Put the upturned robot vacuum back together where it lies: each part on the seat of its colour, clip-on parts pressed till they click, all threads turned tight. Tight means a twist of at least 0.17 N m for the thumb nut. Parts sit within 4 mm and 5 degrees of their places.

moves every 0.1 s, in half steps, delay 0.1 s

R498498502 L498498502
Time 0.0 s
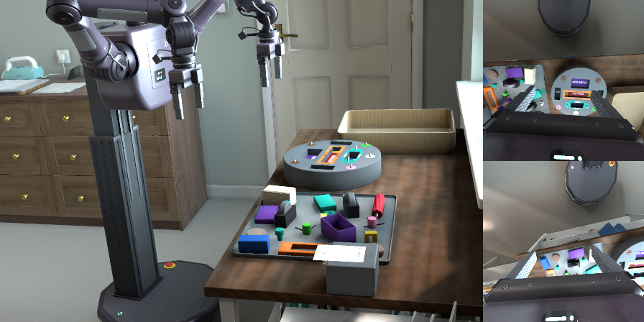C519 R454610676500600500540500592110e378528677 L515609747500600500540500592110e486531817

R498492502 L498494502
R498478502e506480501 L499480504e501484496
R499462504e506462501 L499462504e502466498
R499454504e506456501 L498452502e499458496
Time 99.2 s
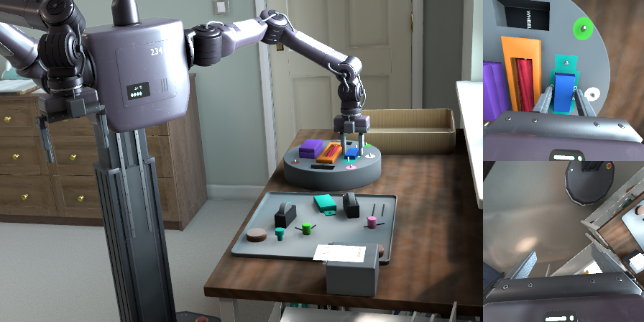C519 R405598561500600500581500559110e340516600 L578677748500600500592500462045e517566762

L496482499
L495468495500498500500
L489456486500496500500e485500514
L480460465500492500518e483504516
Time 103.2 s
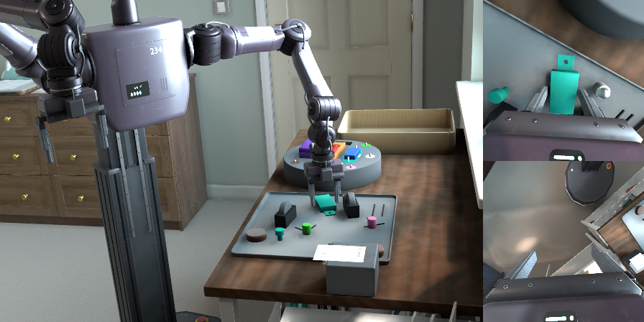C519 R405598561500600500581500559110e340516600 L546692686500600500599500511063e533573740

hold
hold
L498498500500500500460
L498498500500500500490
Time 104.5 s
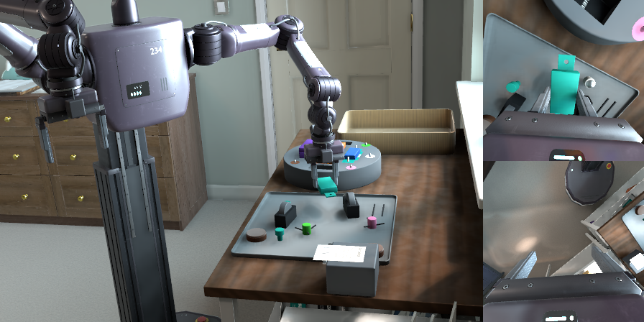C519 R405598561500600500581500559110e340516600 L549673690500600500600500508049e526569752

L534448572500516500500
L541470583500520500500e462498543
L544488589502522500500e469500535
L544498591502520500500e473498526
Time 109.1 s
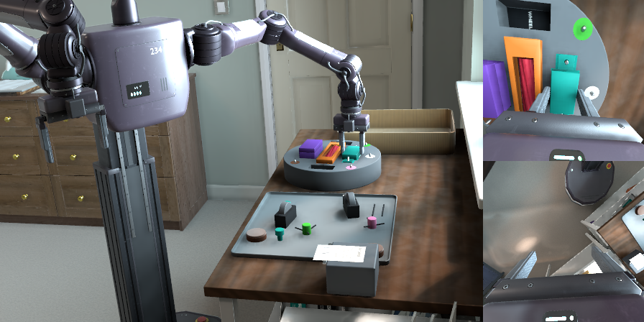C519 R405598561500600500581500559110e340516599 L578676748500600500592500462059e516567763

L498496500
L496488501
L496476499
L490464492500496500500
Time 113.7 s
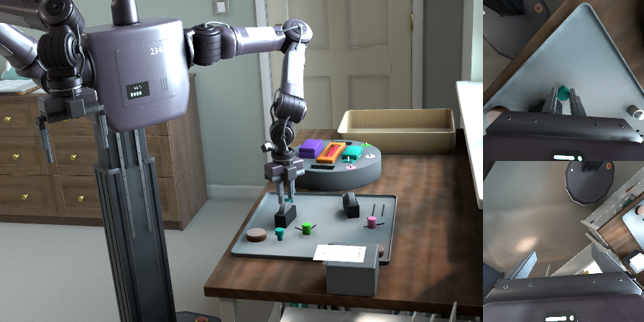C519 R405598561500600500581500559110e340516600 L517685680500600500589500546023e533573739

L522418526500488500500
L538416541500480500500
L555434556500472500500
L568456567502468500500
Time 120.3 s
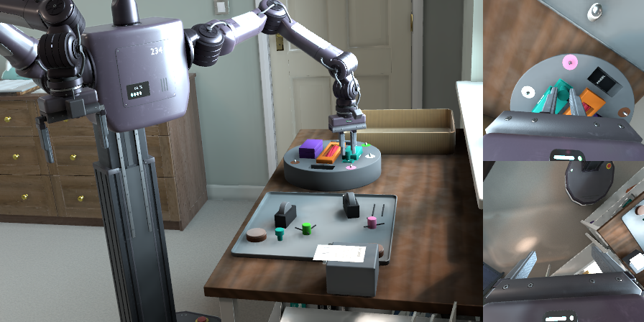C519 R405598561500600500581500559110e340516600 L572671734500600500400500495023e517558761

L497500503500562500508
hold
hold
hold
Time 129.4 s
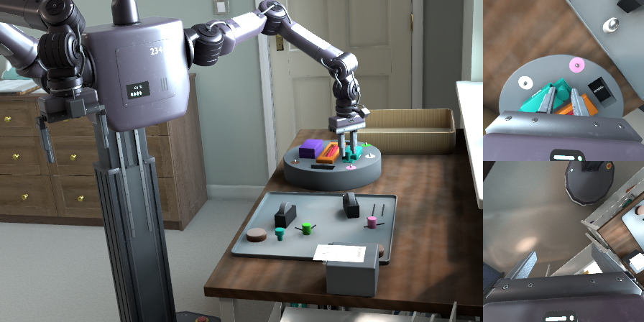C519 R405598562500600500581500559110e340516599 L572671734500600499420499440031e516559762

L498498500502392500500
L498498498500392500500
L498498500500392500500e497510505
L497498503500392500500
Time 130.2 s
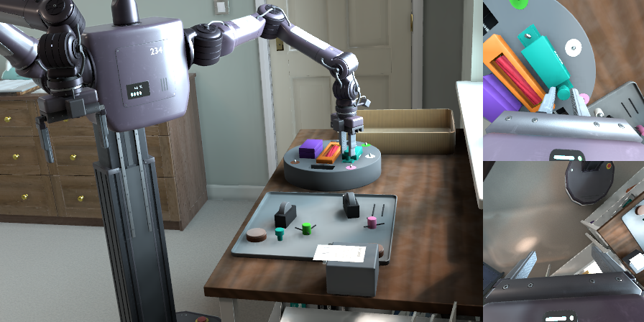C519 R405598561500600500581500559110e340516599 L572671734500600500559500420031e515562763

L497498503500392500500
L498498500500392500500
L498498500500392500500e497514505
L498498500500392500500
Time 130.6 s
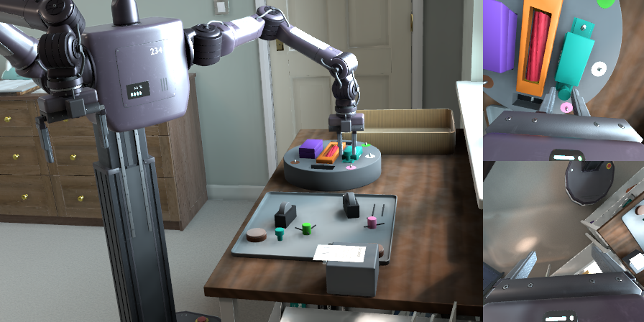C519 R405598561500600500581500559110e340516600 L572671734500600500599500490031e515563764

L498496500500392500500
L498498500500392500500
L498498500500392500500
L496498501500400500500e500514500
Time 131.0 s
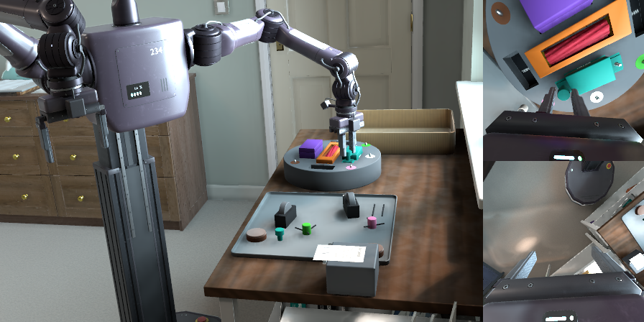C519 R405598561500600500581500559110e340516600 L572671734500600500574500567031e514566765

L496498499500438500500
L498498500500478500500
hold
L498498500500502500469
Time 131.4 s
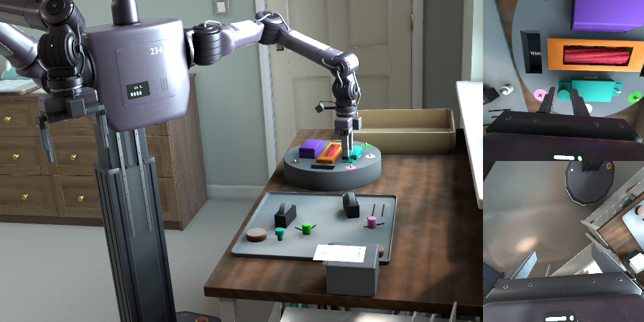C519 R405598561500600500581500559110e340516599 L572671734500600500543500590031e514567765

hold
hold
hold
hold
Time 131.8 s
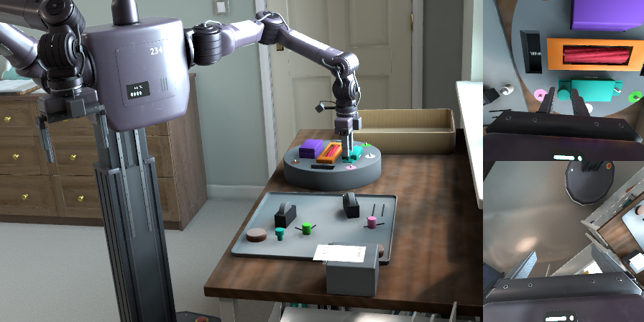C519 R405598561500600500581500559110e340516599 L572671734500600500544500590024e514567765

hold
L496498501500506500500
L496498501500546500500
L496498501500588500500
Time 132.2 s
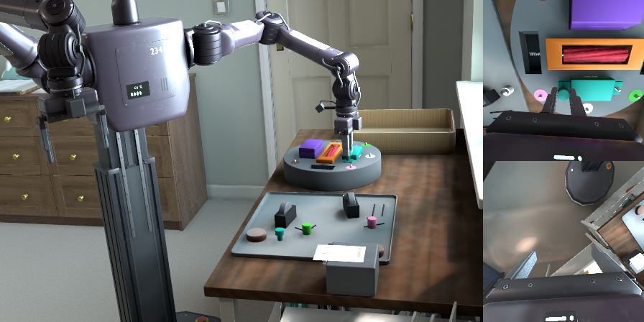C519 R405598561500600500581500559110e340516599 L572671734500600500557500582023e514567765

L496498499500604500500
L496498499500608500500e503496497
L496498499500608500500
L496498499500608500500
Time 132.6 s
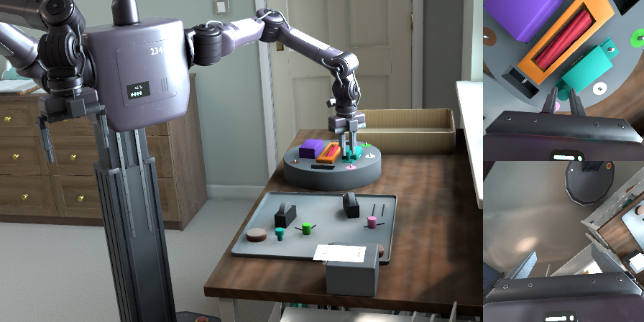C519 R405598562500600500581500559110e340516600 L572671734500600500599500515023e514565764

L496498499500608500500
L496498499500608500500
L496498499500610500500e503498497
L496498499500610500500
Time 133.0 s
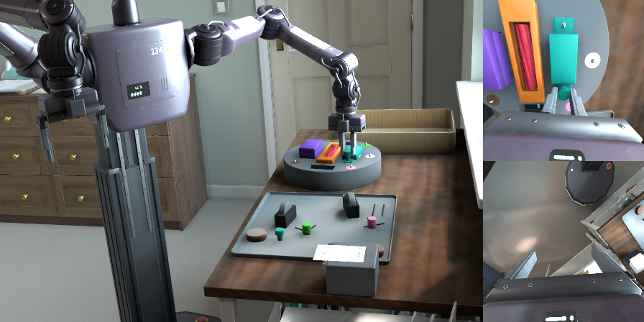C519 R405598561500600500581500559110e340516600 L572671734500600500583500445023e515563764

L494498499500608500500
L494498499500608500500
L494498499500608500500
L494498499500608500500e505496495
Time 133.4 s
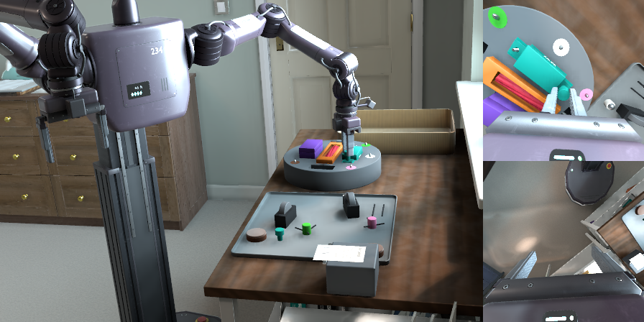C519 R405598561500600500581500559110e340516600 L572671734500600500515500401023e516561763

L494498501500610500500
L494496501500610500500
L494496501500608500500
L494496501502608500500e505498495
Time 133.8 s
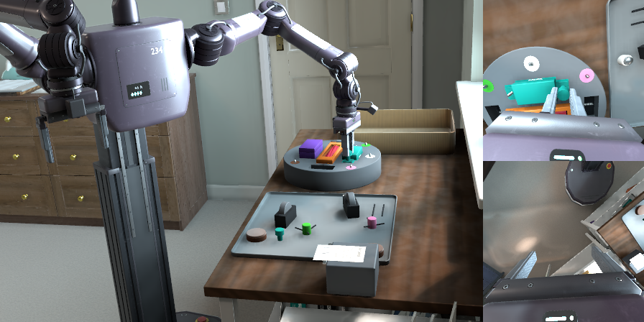C519 R405598561500600500581500559110e340516600 L572671734500600499436499423023e516559762

L494496501502608500500
L494496501500608500500
L494496501500608500500
L496496501500600500510e505498495
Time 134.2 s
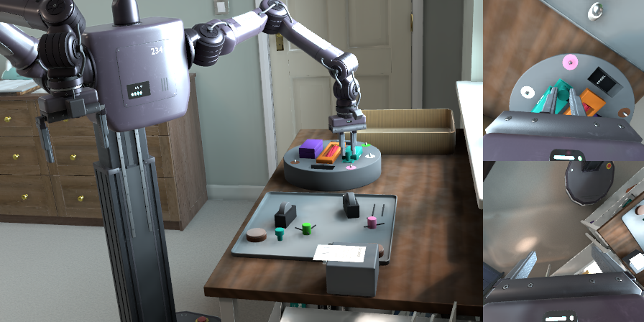C519 R405598561500600500581500559110e340516600 L572671734499600500400499495023e517558761

L496496501500562498508
L496496501500522498500
hold
hold
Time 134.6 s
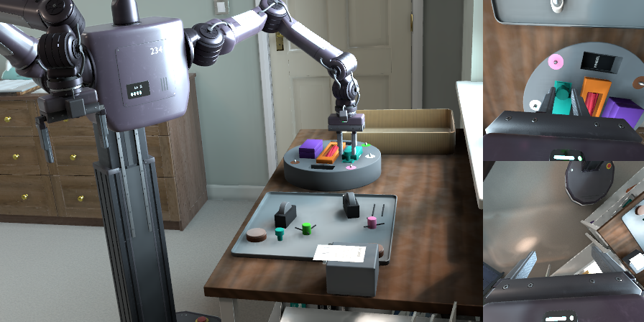C519 R405598562500600500581500559110e340516599 L571671734500600500406500533031e517557761

hold
hold
hold
hold
L496498501500454500500
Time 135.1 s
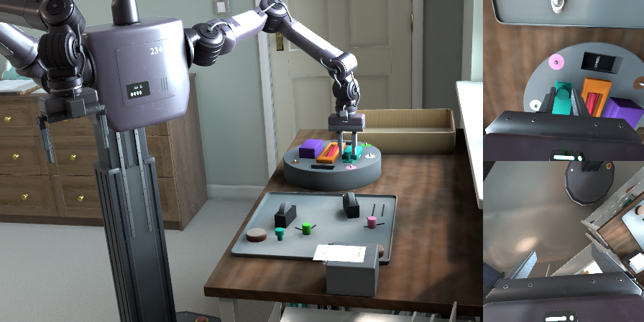C519 R405598561500600500581500559110e340516599 L572671734500600500406500533031e517557761

L498498500500406500500
L498498500500392500500
L496498501500392500500e495514507
L497498503500392500500
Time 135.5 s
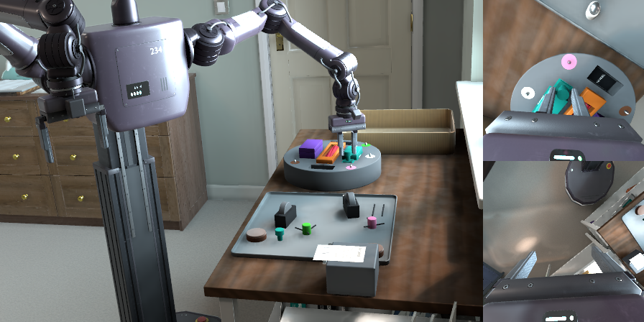C519 R405598561500600500581500559110e340516599 L572671734500600500405500468031e517559762

L498498500500392500500
L496498501500392500500
L498498500500392500500
L498498500500392500500e497512505
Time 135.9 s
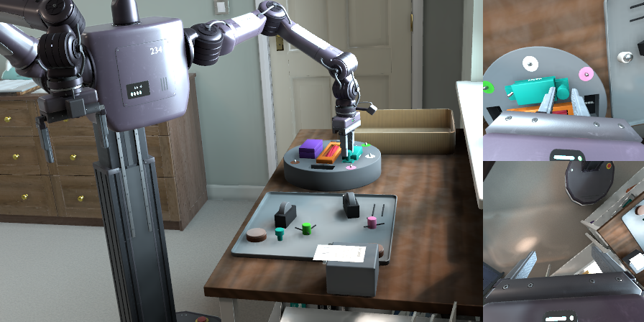C519 R405598561500600500581500559110e340516599 L572671734500600500460500408031e516560762

L498498500500392500500
L498498500500392500500
L498498500500392500500
L498498500500392500500
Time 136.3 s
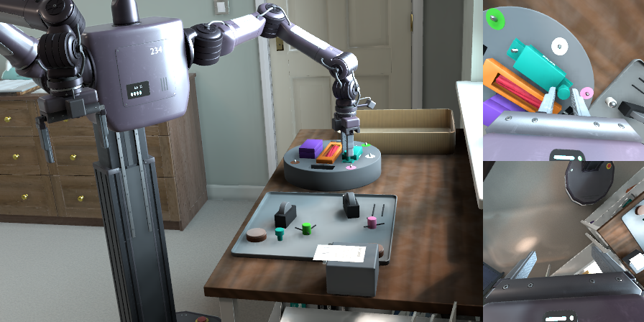C519 R405598561500600500581500559110e340516599 L572671734500600500532500405031e516562763

L498498500500392500500e497514505
L498498500500392500500
L498498500500392500500
L496498501500392500500
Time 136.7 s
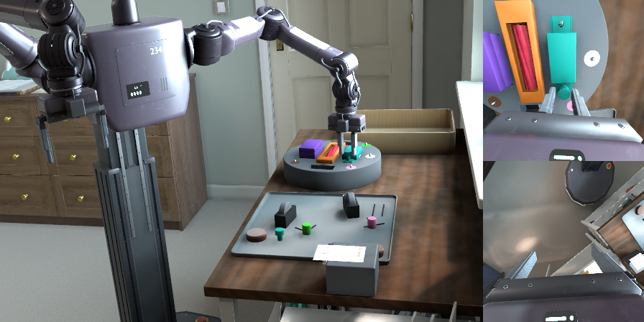C519 R405598561500600500581500559110e340516599 L572671734500600499592500460031e515564764

L496498501500390500500
L496498501500392500500e498514502
L498496500500392500500
L498498500500392500500
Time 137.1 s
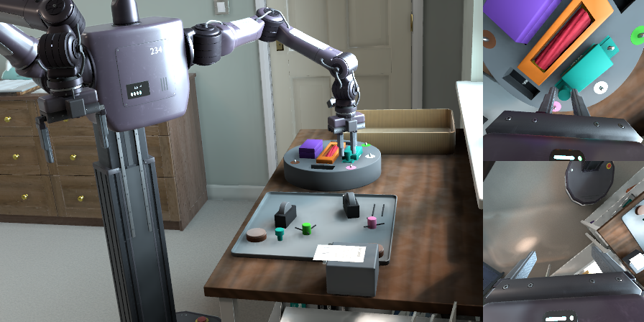C519 R405598561500600500581500559110e340516599 L572671734500600500591500541031e514565765

L496500501500400502500
L498498500500438500500
hold
L498498500500496500500
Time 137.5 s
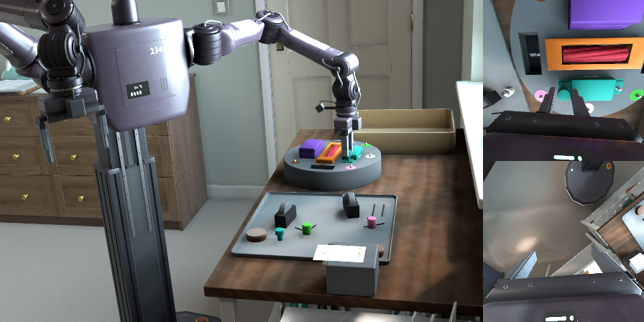C519 R405598561500600500581500559110e340516599 L572671734500600500544500590031e514567765

L498498500500500500469
hold
hold
hold
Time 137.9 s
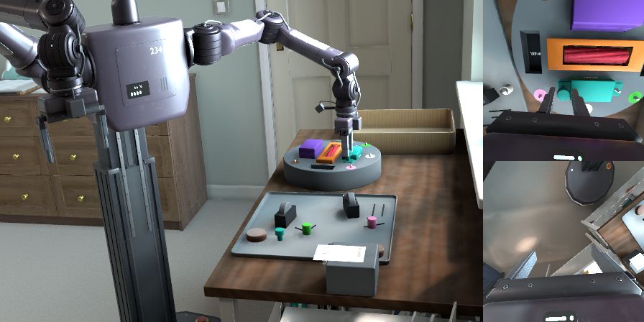C519 R405598561500600500581500559110e340516599 L572671734500600500544500590029e514567765

hold
hold
L498496500500508500500
L498496500500546500500e502502500
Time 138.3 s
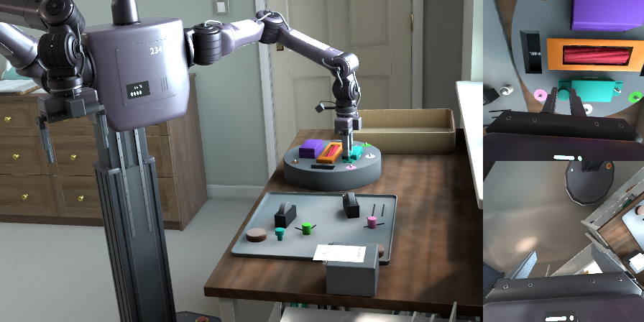C519 R405598561500600500581500559110e340516599 L572671734500600500545500589023e514567765

L498496498500586500500
L498496498500604500500
L498496498500608500500
L496496499500610500500e503496497
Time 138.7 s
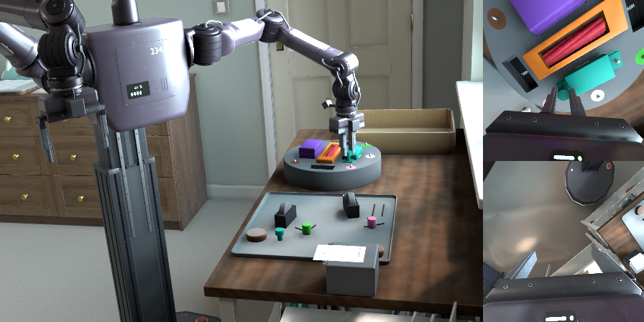C519 R405598562500600500581500559110e340516599 L572671734500600500590500544023e514566764

L496496499500608500500
L496496499500608500500
L496496499500610500500
L496496499500610500500
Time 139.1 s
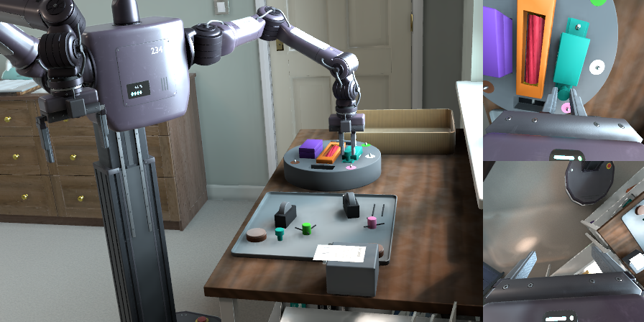C519 R405598561500600500581500559110e340516599 L572671734500600500589500454023e515563764

L496496499500608500500e505498495
L494496499500608500500
L494496499500608500500
L494496499500608500500
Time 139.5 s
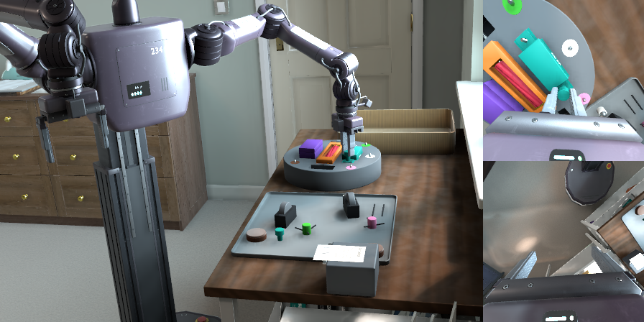C519 R405598562500600500581500559110e340516599 L572671734500600500525500403023e516561763

L494496499500608500500e505496495
L494496499500608500500
L494496501500608500500
L494496501500608500500
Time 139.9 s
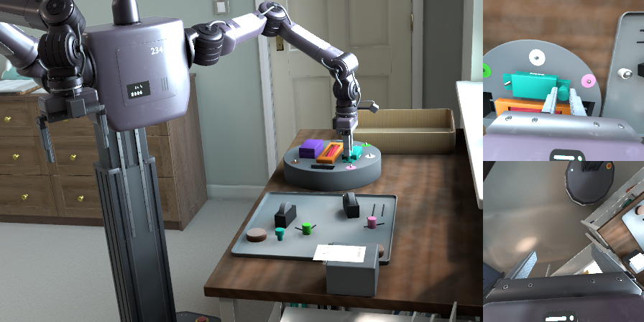C519 R405598561500600500581500559110e340516599 L572671734500600500445500416023e516559762

L494496501500610500500e505498495
L494496501500608500500
L494496501500608500500
L495496503500610500500
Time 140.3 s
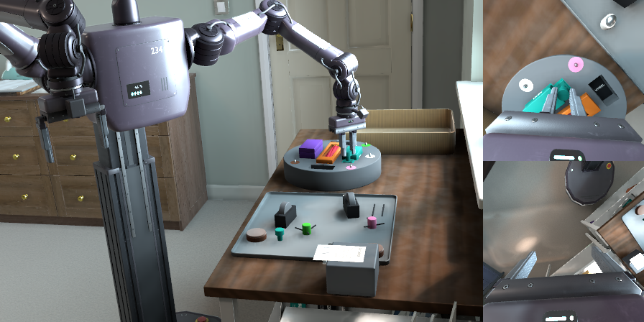C519 R405598561500600500581500559110e340516599 L572671734500600500404500474023e517558761

L495496503500602500500e502496498
L496496501500564500500
L496496499500526500500
hold
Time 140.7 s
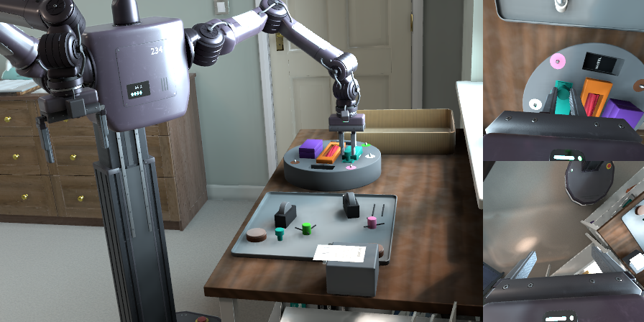C519 R405598562500600500581500559110e340516599 L572671734500600500405500531023e517557761

hold
L496496499500502500511
hold
hold
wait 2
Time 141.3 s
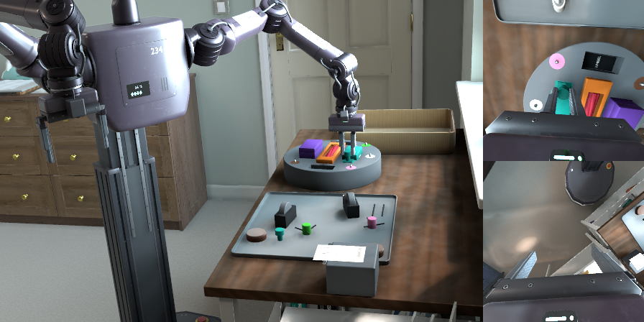C519 R405598561500600500581500559110e340516599 L572671734500600500405500532032e517557761

hold
L498496502
L498488500
L496478499
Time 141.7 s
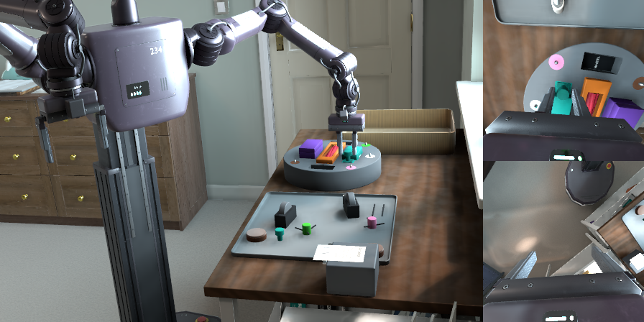C519 R405598561500600500581500559110e340516599 L572670734500600500405500532034e517557761

L490466492500496500500
L484458481500490500504
L473470461500482500500
L461488445500474500500
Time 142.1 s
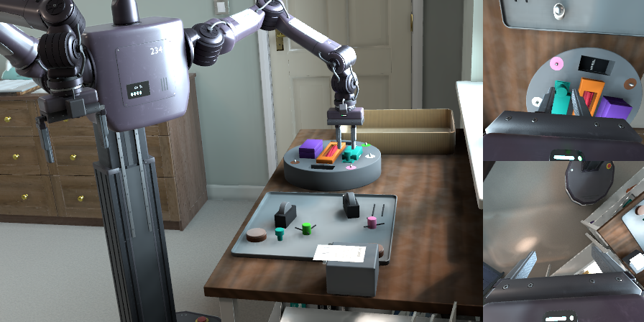C519 R405598561500600500581500559110e340516599 L570664732500600500404500529034e515555762

L454498430500468500500
L449500423500464500500
L446498420500464500500
L446498420500464500500e519524486
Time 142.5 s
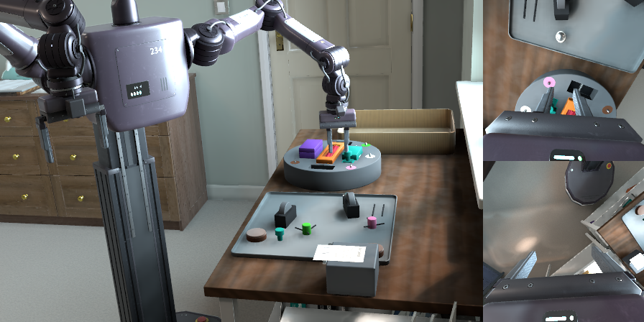C519 R405598561500600500581500559110e340516599 L561663717500600500400500506038e515556762

L446498420500462500500e524530480
L446498422500462500500e527530476
L446500422500464500500
L448500419500464500500
